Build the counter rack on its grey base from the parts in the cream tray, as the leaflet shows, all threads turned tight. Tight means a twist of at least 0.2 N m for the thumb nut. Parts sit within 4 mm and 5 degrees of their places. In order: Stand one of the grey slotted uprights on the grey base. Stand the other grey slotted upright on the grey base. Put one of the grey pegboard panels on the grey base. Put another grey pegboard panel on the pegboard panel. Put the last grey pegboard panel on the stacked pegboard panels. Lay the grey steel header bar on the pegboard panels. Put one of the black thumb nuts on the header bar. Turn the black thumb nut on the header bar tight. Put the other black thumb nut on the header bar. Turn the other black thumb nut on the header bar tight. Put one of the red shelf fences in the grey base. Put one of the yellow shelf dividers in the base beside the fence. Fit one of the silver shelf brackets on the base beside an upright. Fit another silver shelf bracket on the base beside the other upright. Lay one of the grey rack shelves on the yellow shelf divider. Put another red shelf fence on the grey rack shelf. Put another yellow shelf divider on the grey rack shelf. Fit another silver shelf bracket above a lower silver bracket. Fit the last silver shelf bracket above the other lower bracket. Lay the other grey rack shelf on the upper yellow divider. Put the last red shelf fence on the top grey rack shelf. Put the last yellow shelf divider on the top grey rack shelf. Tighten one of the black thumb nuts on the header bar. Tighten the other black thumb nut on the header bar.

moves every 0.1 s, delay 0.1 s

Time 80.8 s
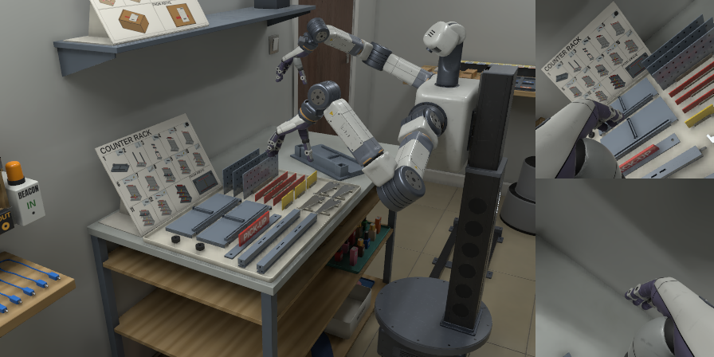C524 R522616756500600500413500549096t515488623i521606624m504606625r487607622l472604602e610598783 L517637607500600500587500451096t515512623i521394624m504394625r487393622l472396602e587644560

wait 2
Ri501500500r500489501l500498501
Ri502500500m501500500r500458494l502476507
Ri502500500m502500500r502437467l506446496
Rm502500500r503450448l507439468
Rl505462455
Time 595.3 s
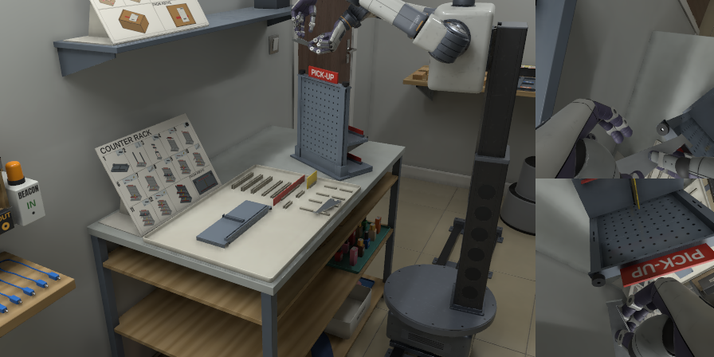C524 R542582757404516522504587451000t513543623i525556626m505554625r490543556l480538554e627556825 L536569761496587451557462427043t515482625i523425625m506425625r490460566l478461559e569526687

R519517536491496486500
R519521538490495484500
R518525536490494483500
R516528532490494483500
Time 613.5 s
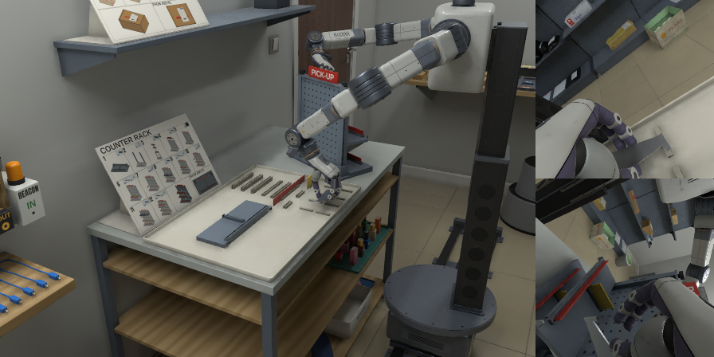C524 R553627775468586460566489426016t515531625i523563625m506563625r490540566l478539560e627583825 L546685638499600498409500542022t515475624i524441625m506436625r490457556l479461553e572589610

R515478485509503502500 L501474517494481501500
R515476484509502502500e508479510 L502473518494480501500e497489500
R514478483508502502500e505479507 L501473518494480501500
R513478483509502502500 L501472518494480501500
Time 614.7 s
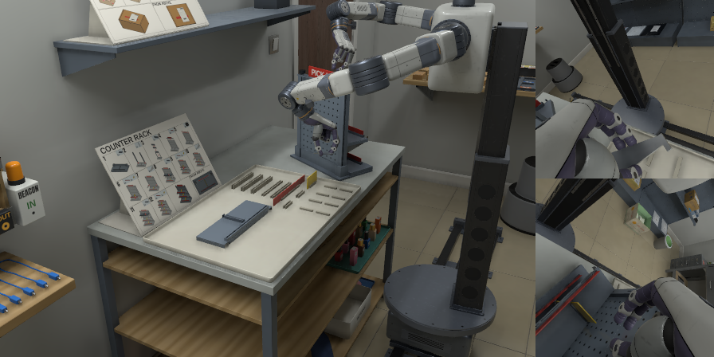C524 R568602755460591497559524423016t515531625i523563625m506563625r490540566l478539560e629558827 L548651658508596473408497461022t515475624i524441625m506436625r490457556l479461553e570578608

R508482480508500501500 L501471517493480500500
R507484481509500501500 L502471517492480500500
R507483480509500502500 L502470517492480500500
R506484479508500501500 L502471517492481500500
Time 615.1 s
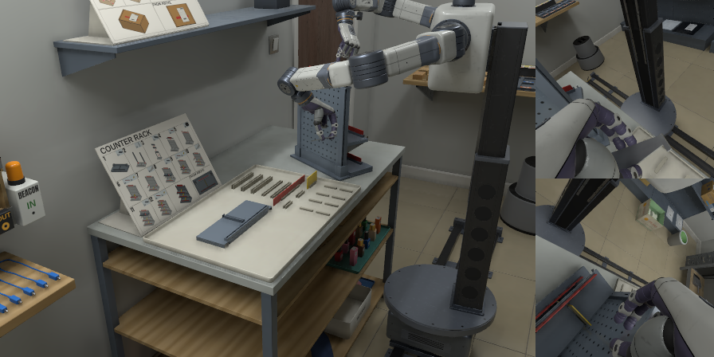C524 R570596749458591507559532426016t515531625i523563625m506563625r490540566l478539560e625552823 L549640664515593467420492441022t515475624i524441625m506436625r490457556l479461553e570575608

R506484479508499501500 L502471517493481500500
R505485479508499501500 L503470518493481500500
R505485479508499501500 L503470518492481500500
R504486479508499501500 L504470519491481499500
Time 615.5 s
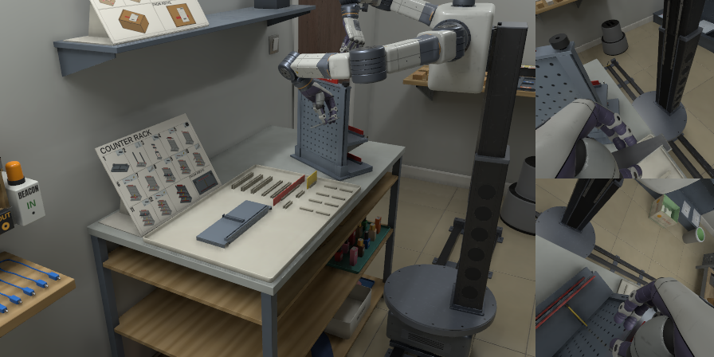C524 R572590741457589516559542431016t515531625i523563625m506563625r490540566l478539560e620544816 L551629671524590463438485423022t515475624i524441625m506436625r490457556l479461553e569572608

R504486479508498501500e490478475 L503470520491480499500e497486504
R504486478508498501500 L504470520491480500500
R504486478507497501500 L504470520491481500500
R504486478507497501500 L505470521491481500500
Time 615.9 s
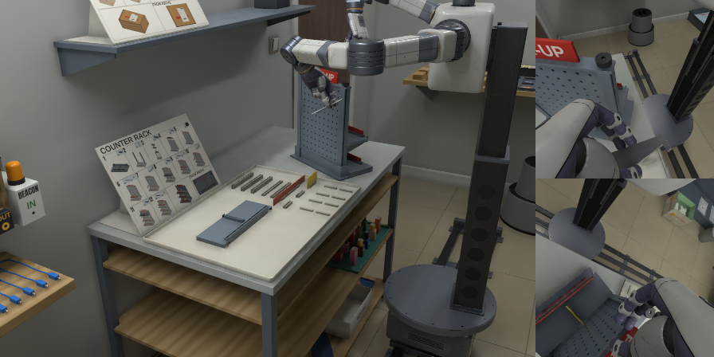C524 R574584732455586525560549437016t515531625i523563625m506563625r490540566l478539560e616536806 L552617678535585460460475412022t515475624i524441625m506436625r490457556l479461553e568567610

R503486479507497502500 L505470522491481500500
R503486478507497502500 L506470524491482500500
R503486478507496501500 L507470525490482500500
R503486478507495501500 L508470526489482500500e493480515
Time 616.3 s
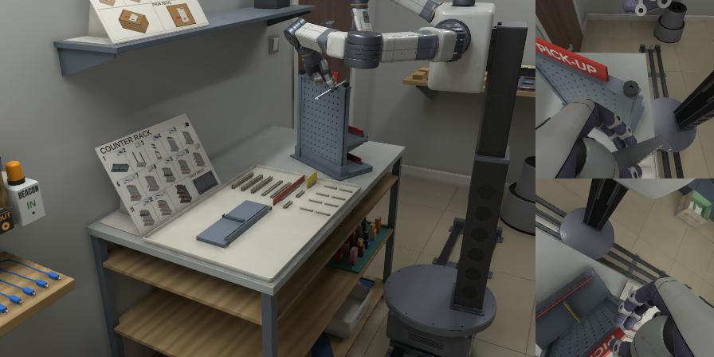C524 R575579724452582531561556445016t515531625i523563625m506563625r490540566l478539560e613530795 L555605687545580460483464408022t515475624i524441625m506436625r490457556l479461553e566562613

R503486479507495502500e498484471 L508470526489481500500
R504486479506495502500e500483471 L508470528489482501500
R504486479506495502500e504479471 L509470530489482501500
R504486480506494502500e507478472 L510472531490483501500
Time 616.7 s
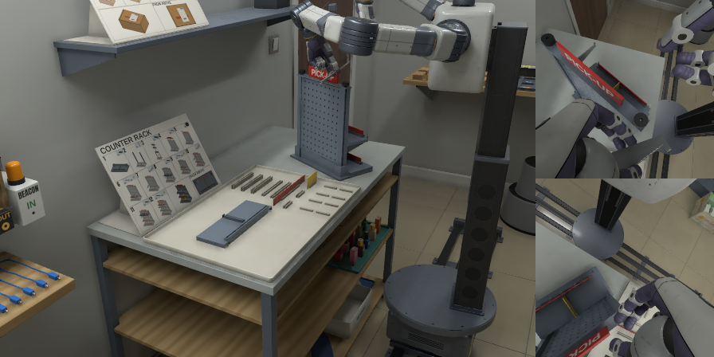C524 R576573716448578535564562454016t515531625i523563625m506563625r490540566l478539560e611524784 L558592698554574461506450413022t515475624i524441625m506436625r490457556l479461553e564554619

R503486482505494502500e507481474 L510474530490484501500
R503488485504495501500 L509478526491487501500
R503491488503496501500 L507482522493490501500
R502494492502497501500 L504488515496493501500
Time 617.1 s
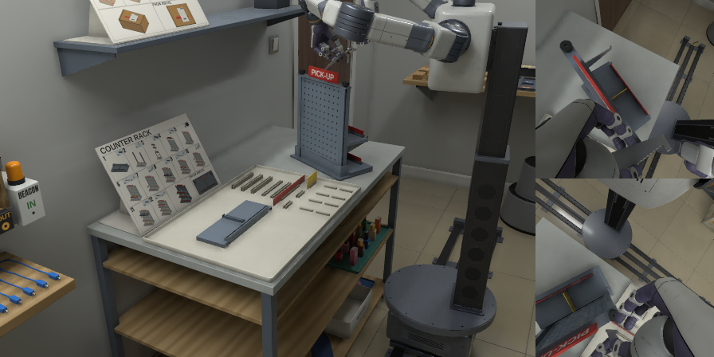C524 R577568709444575536565566464016t515531625i523563625m506563625r490540566l478539560e614517773 L562582709561570463523440424022t515475624i524441625m506436625r490457556l479461553e561546629

R500497496 L503493509497496501500
R500498498
hold
hold
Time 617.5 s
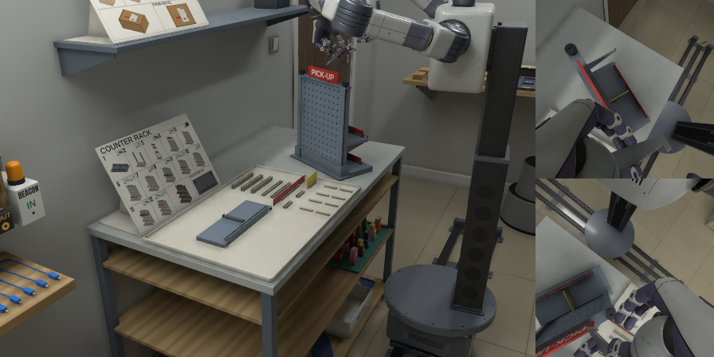C524 R578566707443574536566567466016t515531625i523563625m506563625r490540566l478539560e614516771 L564580713562570463527437427022t515475624i524441625m506436625r490457556l479461553e561543633

hold
R498502501
R495505503
R491510505
R488514507
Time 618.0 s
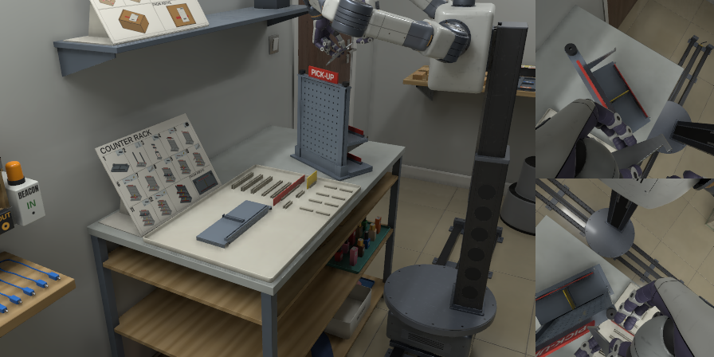C524 R576568708443574536565567466016t515531625i523563625m506563625r490540566l478539560e613517771 L564580712562570463527437427022t515475624i524441625m506436625r490457556l479461553e561543633

R487516509
R487516509
R489515508e496506505
R491513506e498504503
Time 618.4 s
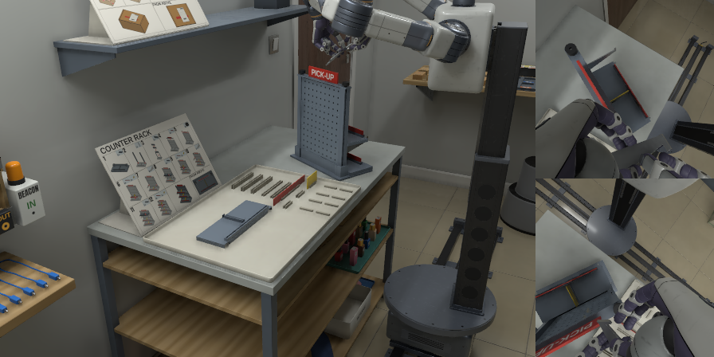C524 R571574711443574536566567466016t515531625i523563625m506563625r490540566l478539560e611520773 L564580712562570463527437427022t515475624i524441625m506436625r490457556l479461553e561543633

R493509504
R495506502
R497502501
hold
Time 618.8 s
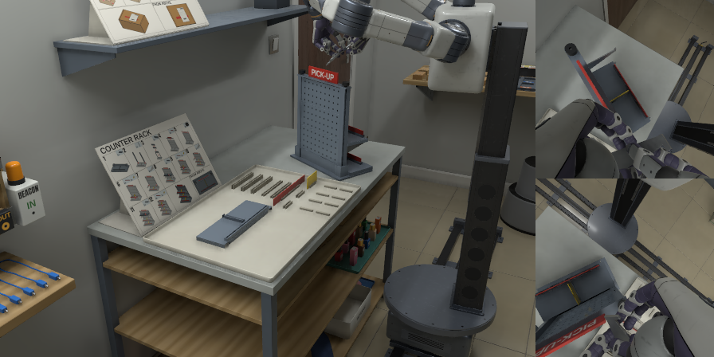C524 R569577713443574536566567466016t515531625i523563625m506563625r490540566l478539560e611522774 L564580712562570463527437427022t515475624i524441625m506436625r490457556l479461553e561543633

hold
R501500500
hold
Rt500506500i500495500m500496500
hold
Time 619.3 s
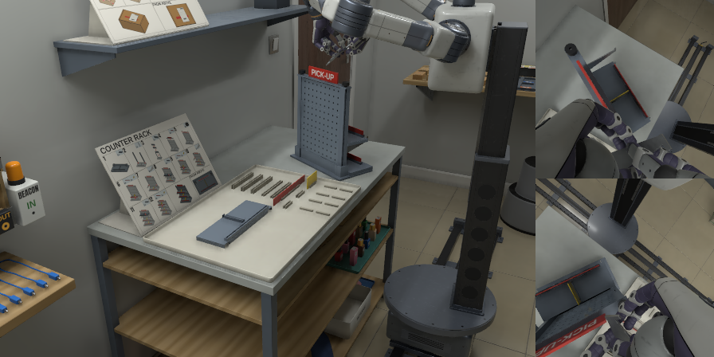C524 R569577713443574536566567466016t515531625i523562625m506563625r490540566l478539560e610522774 L564580712562570463527437427022t515475624i524441625m506436625r490457556l479461553e561543633

Rt500506500i500495500m500496500
Rt500506500i500495500m500495500
Rt500505500i500495500
Rt500505500i500494500m500495500
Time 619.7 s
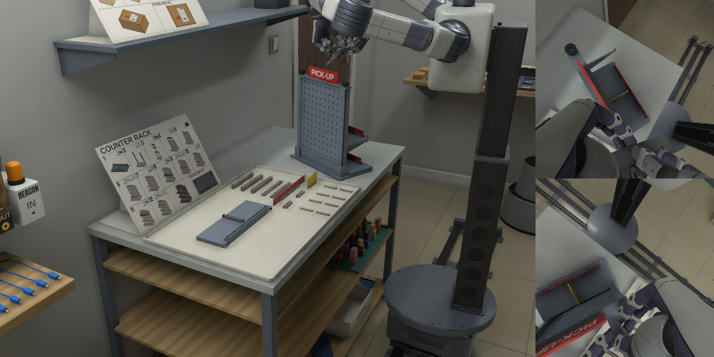C524 R569577713443574536566567466004t515538625i524557626m506558625r490540566l478539560e610522774 L564580712562570463527437427022t515475624i524441625m506436625r490457556l479461553e561543633

Rt500502499i500499499m500495500
Rt500504499i500498499m500499500
Rt502517494i498493497m500495497r500500499l501500499
Rt504529487i497486495m499489493r500500497l501500497
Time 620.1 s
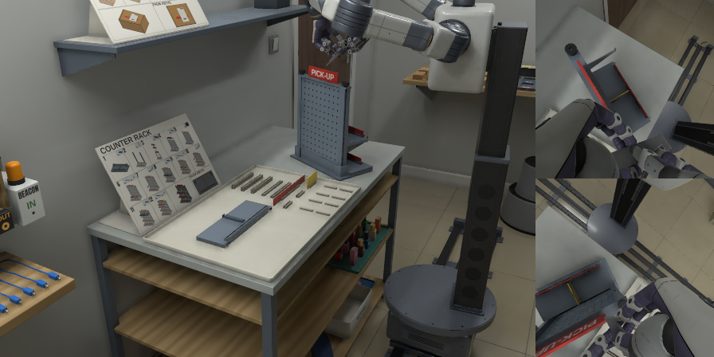C524 R569577713443574536566567466000t515539625i524554626m506554626r490540566l478539560e610522774 L564580712562570463527437427022t515475624i524441625m506436625r490457556l479461553e561543633

Rt505536480i495482491m499484490
Rt505534481r500500497l501500497 Lt501490498i499505498m500504498l500501501
Rt505535481i493483492r500500497l501500498 L499499500t500497499i500502499m500501499
Ri492486494l500500498 Lt500501500i500499500m500499500l500499500
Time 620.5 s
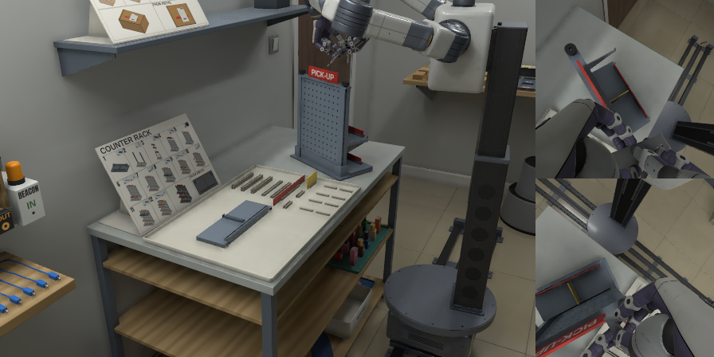C524 R569577713443574536565567466000t515541625i528551624m505554625r490540563l479539557e610522774 L564580712562570463527437427022t515476624i524441625m506436625r490457556l479461553e561543633

Rr500500497l500500498 L498498501t500503500i500497500m500497500l500499499
L496496502t500505500i500495500m500495500
Ri492486493r500501497l500501498 L492491505t500507500i500487500m500492500r500502504l500500502
L488486508t500502500r500501504l500500503
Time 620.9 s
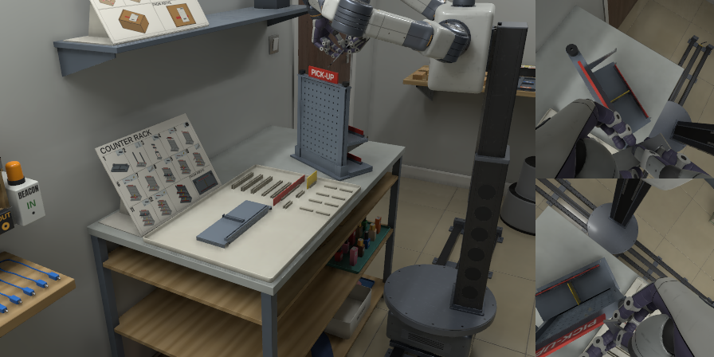C524 R569577713443574536566567466000t514540625i528550625m504554625r490540559l479539554e610522774 L563579713562570463527437427028t515479624i524438625m506433625r490457556l478460553e560543634

Rt507536481i492485492l500501498 L485483509r500502507l501500503
Rr499501499 L485483509
L490489506t500499500r500500502l501500502
Lr500500502
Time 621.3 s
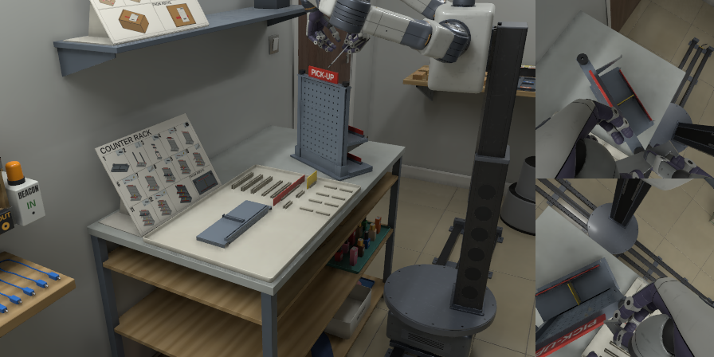C524 R569577713443574536566567466000t513540625i527549624m504554625r490541557l478541552e610522774 L557572716562570463527438427039t515481624i524426625m506427625r490460563l479460556e560540640

Ri492485492m500483490r500501499l500501499 Lr500500502l500500502
Ll500500502
Lr500500502
Rt509536481m498484491r500501499l502498502
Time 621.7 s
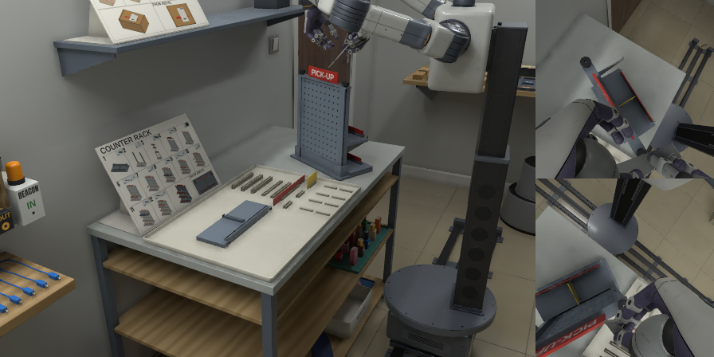C524 R569577713443574536566567466000t513541624i522551625m507554625r490542556l478541551e610522774 L557572716562570463527437427039t515481624i524426625m506427625r490460565l479461559e560540640

hold
Ri498482491l501498503
Rl501498502
Rm501485491
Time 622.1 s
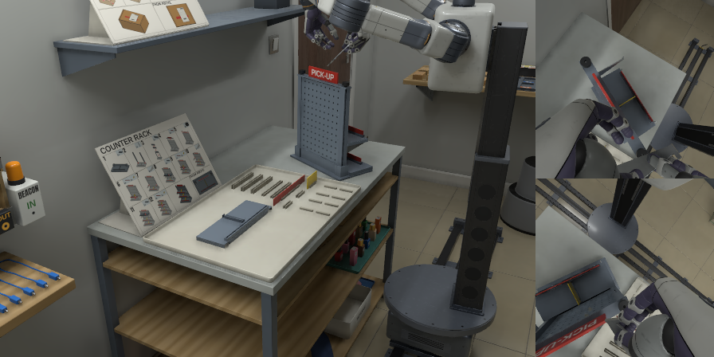C524 R569577713443574536566567466000t512541624i521552625m504554625r490543556l479539553e610522774 L557572717562570463527437427039t515481624i524426625m506427625r490460566l479461559e560540640

hold
hold
hold
hold
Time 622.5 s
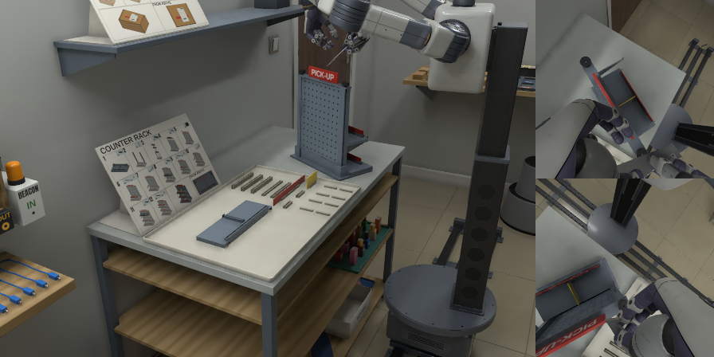C524 R569577713443574536566567466000t513541624i523552625m503554624r490543556l480538554e610522774 L557572716562570463527437427039t515481624i524426625m506427625r490460566l479461559e560540640

hold
R503500501499500500500
R507501503497501500500
R516503508494501499500
R525505513492502498500
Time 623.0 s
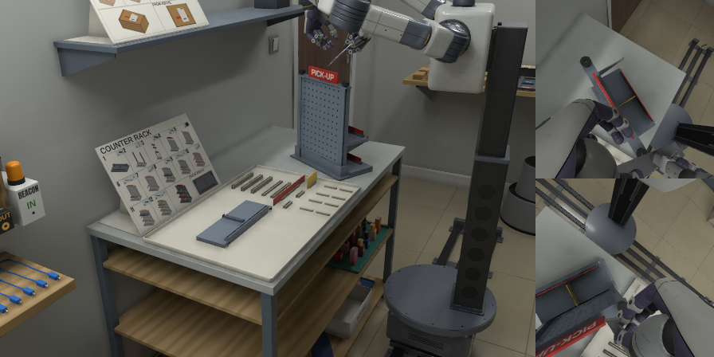C524 R571577713443575534565566464000t513541624i523552625m503554624r490543556l480538554e611522776 L556572716562570463527437427039t515481624i524426625m506427625r490460566l479461559e560540640

R533510518488502497500
R538517522485503497500e513512554
R539525524482503496500e515521560
R536532525482504494500e517529560
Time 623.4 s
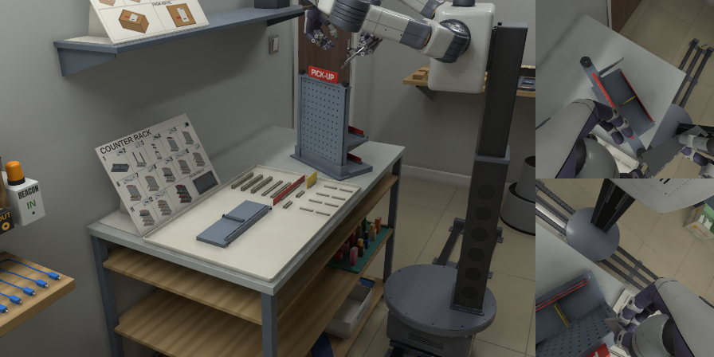C524 R584582720446581523566557451000t513541624i523552625m503554624r490543556l480538554e614525792 L556572716562570463527437427039t515481624i524426625m506427625r490460566l479461559e560540640

R530540524481504493500e517540557
R524546522482504493500e518546552
R517550517482503493500e518551546
R511553514482503492500e518555538
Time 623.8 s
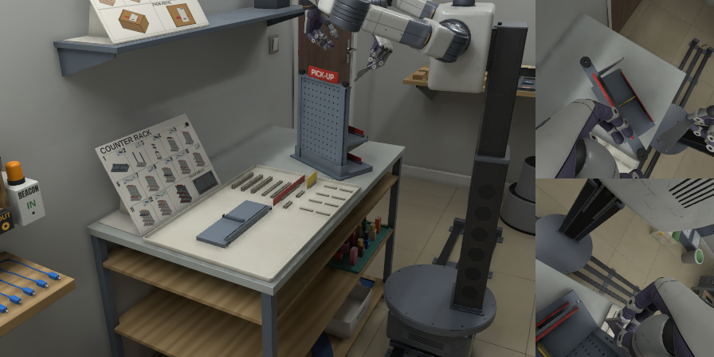C524 R596599728454589504567537436000t513541624i523552625m503554624r490543556l480538554e621539814 L557572717562570463527437427039t515481624i524426625m506427625r490460566l479461559e560540640

R503554509483503491500e515558529
R497554505484503491500e512556519
R492551500485504492500e509552511 Le500500500
R489545497487504492500e506545505
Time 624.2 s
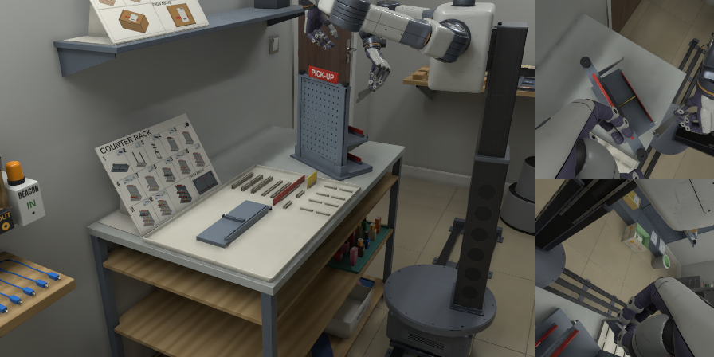C524 R597620730465592484567513427000t513541624i523552625m503554624r490543556l480538554e627561826 L557572717562570463527437427039t515481624i524426625m506427625r490460566l479461559e560540640

R487537493490503494500
R486528491492502495500
R486518489495501497500
R488511490497500498500
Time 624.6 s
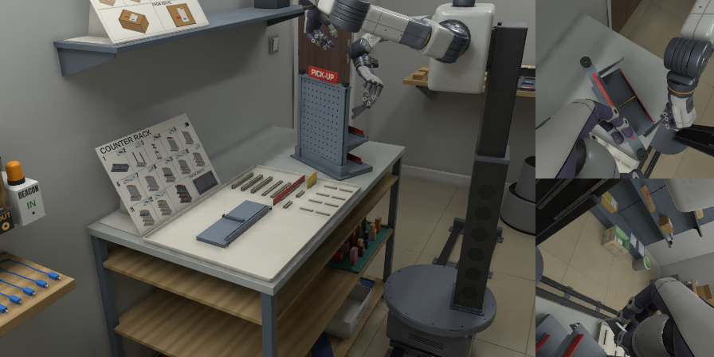C524 R592634727472592473564497424000t513541624i523552625m503554624r490543556l480538554e628576827 L557572717562570463527437427039t515481624i524426625m506427625r490460566l479461559e560540640

R490505492
R494502495
hold
hold
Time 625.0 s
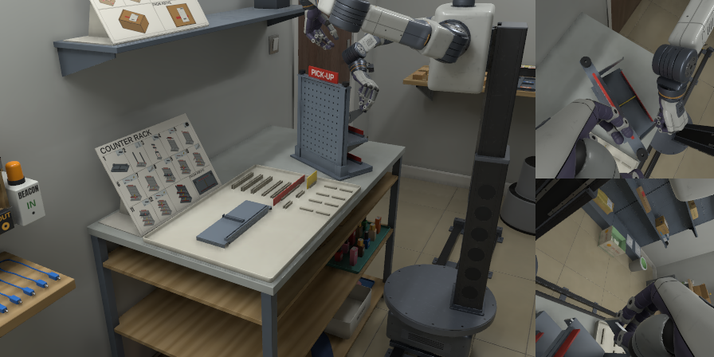C524 R589636724473592472565495424000t513541624i523552625m503554624r490543556l480538554e625580823 L557572716562570463527437427039t515481624i524426625m506427625r490460566l479461559e560540640

hold
R500500500
R499500499499500501500
hold
R498500499
R498500499
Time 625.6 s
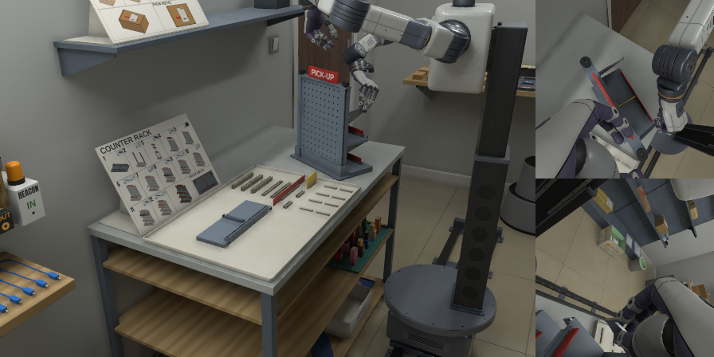C524 R589636724472592471565495424000t513541624i523552625m503554624r490543556l480538554e625581823 L556572716562570463527437427039t515481624i524426625m506427625r490460566l479461559e560540640

R497500498
R497500499
R497500500
R499500500500501500500
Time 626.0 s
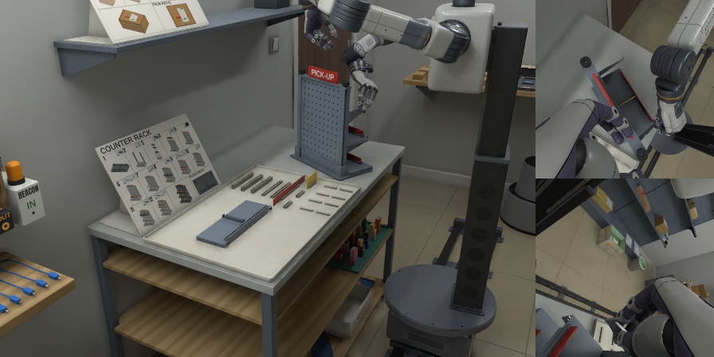C524 R587636724472592471565495424000t513541624i523552625m503554624r490543556l480538554e624581823 L557572716562570463527437427039t515481624i524426625m506427625r490460566l479461559e560540640

R501500498500504500500
R502500496500506500500
R502500495500507500500e500494501
R502500495500506500500e500492502
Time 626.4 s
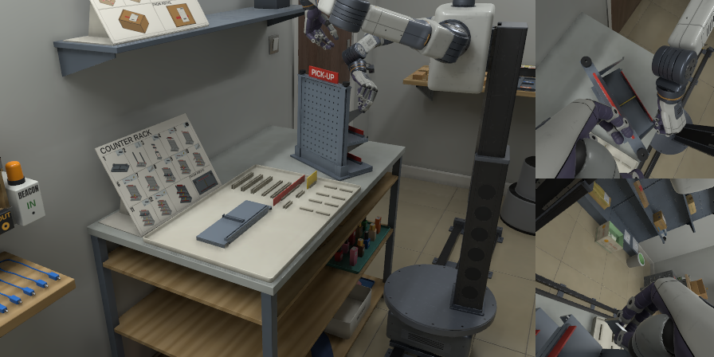C524 R588636723471592472561495421000t513541624i523552625m503554624r490543556l480538554e624581823 L557572717562570463527437427039t515481624i524426625m506427625r490460566l479461559e560540640

R502500496500506500500e500494501
R502500496500506500500
R501500496500505500500
R501500495500505500500
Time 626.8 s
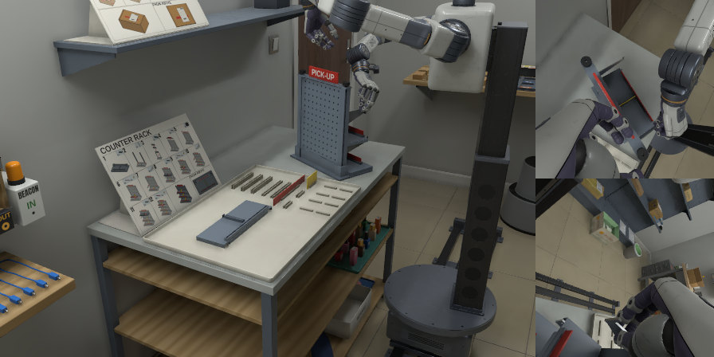C524 R588636721469592475554496416000t513541624i523552625m503554624r490543556l480538554e624578823 L557572716562570463527437427039t515481624i524426625m506427625r490460566l479461559e559540640

R501500495500505500500
R500499495499505500500
R498500496
R498502498500501500500
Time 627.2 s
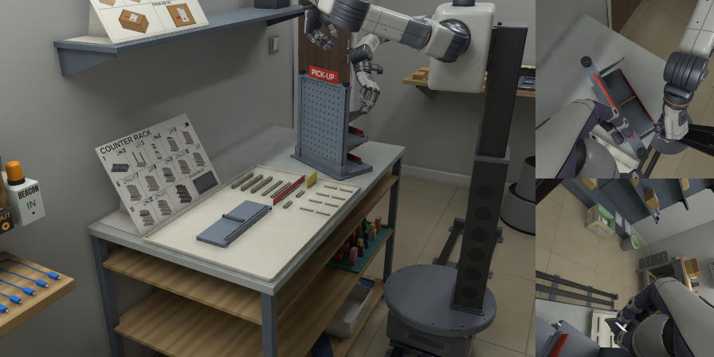C524 R588636720467592477549495413000t513541624i523552625m503554624r490543556l480538554e624577823 L557572716562570463527437427039t515481624i524426625m506427625r490460566l479461559e559540640

R499504499
R500505500
R500506499
R500505499
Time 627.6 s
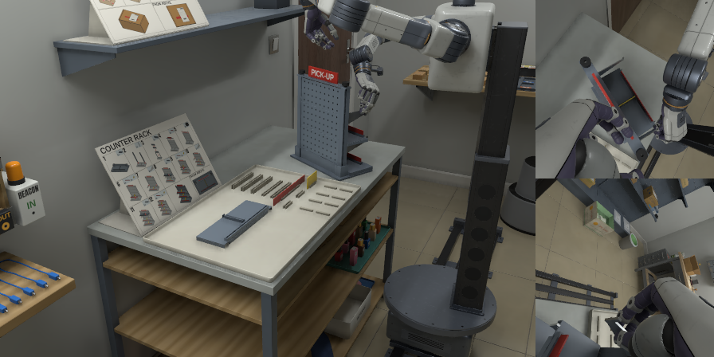C524 R588638719467592477548495412000t513541624i523552625m503554624r490543556l480538554e623578822 L557572716562570463527437427039t515481624i524426625m506427625r490460566l479461559e559540640

hold
hold
hold
hold
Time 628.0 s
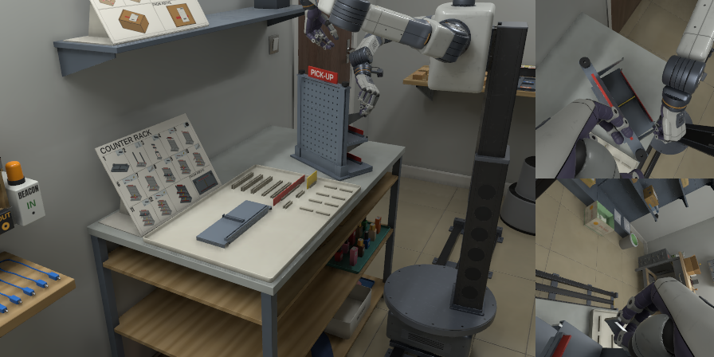C524 R588639719467592477548495412000t513541624i523552625m503553624r490543556l480538554e623579822 L557572717562570463527437427039t515481624i524426625m506427625r490460566l479461559e559540640

Rt506526488i497487494m502489494l500500501
Rt502508498i499496499m500497499l500500501
Rt500499500i501501500m499501500l501500500
Rt500497500i501503500m499503500l501500500
Rt501494499i500507500m499505499r500500501
Rt502492499i500508500m501509500r500499502l500500503
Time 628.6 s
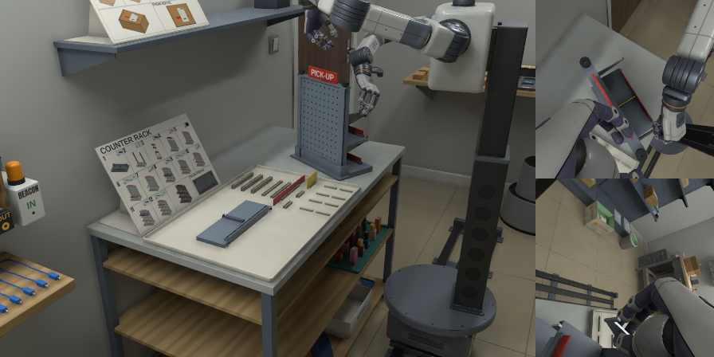C524 R588639719467592477548495412002t512538625i523555625m503556625r490543556l479538554e623579822 L557572717562570463527437427039t515481624i524426625m506427625r490460566l479461559e559540640

Rt502494500i501505500m502506501r500498506
Rt501498500m503501501r500499504
Rr500497504l500500501
Rt501501500m502498500r500498503l500501501
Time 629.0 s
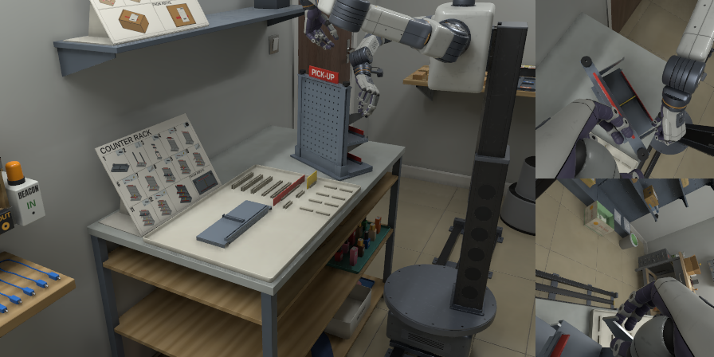C524 R588639719467592477548495412014t514532624i523561625m505562625r490541561l479538557e623579822 L557572716562570463527437427039t515481624i524426625m506427625r490460566l479461559e559540640

Rr500499503
Rr500500502l500501501
Rr500500502l500500501
Rr500500502l500500501 Lt500499500
R501499501r500501501 Lt500495500i500504500m500504500
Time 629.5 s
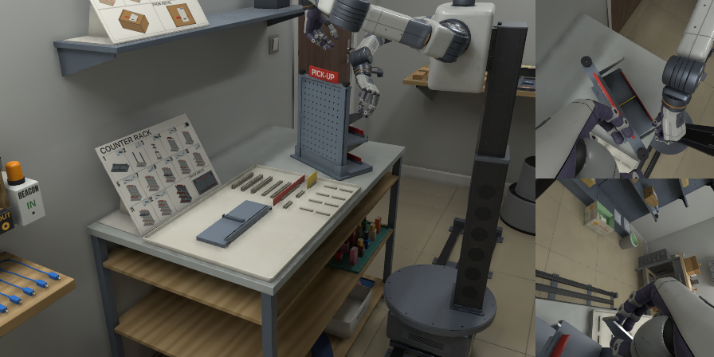C524 R588639719467592477548495412013t515532624i523561625m506561625r490539565l478539559e623579822 L557572716562570463527437427039t515481624i524426625m506427625r490460566l479461559e559540640

R502496501r500501501
R503491502 Lt500496500i500504500m500504500
R504486504 Lt500499500i500499500m500500501
R506482506500501500500e505485507 L500502498t500495499i499502500m500502500r500500499
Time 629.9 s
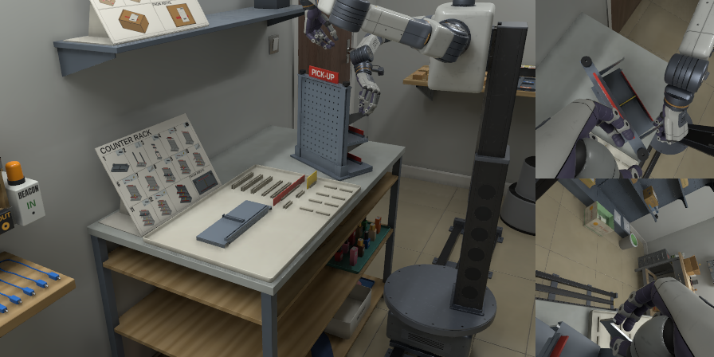C524 R589636720467592477548495412013t515532624i523561625m506561625r490540566l478539559e624577823 L556572716562570463527437427030t515476624i524430625m506431625r490460566l479461559e559540640

R508478508501502499500 L499506496501501501500t500501500i499500500m499500500r500500501
R507477512502504498500 L497513490502502502500t500495499i499503500m500503499r500500499
R505477517503506497500 L495522483504503503500t500502500i500499500m501500500r500500501
R504478522503508496500 L492532476505505505500t500495499i500502500m500503499r500500499
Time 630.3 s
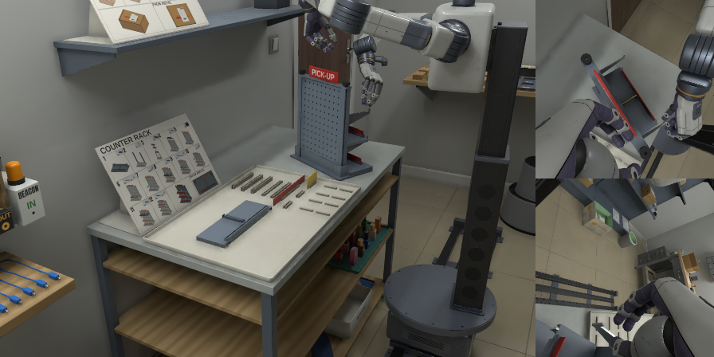C524 R592627724468593481543496410013t515532624i523561625m506561625r490540566l478539559e628570827 L555577713559572464527440425026t515473624i523432625m506432625r490460566l479461559e560543636

R504478527504510495500 L491539470507506506500t501489498i500505499m500506499r500500497l500500497e507519465
R503478531504512494500 L490543467507507506500t501485496i500508498m499507497l501500497e510521462
R503477534504513494500 L490546465507507507500t500504501i501499500m500498501r500500501l500500501e512523462
R503477535504513495500 L490547465507508507500l500500502e514526462
